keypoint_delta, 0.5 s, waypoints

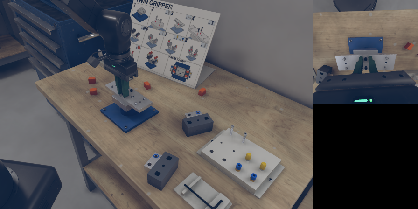R -115 483 670, 0 100 0, -73 0 69, 16. Base. Camera 1386, 0 63 78, 100 1 0

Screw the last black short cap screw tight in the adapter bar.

R500501499488500512511499491
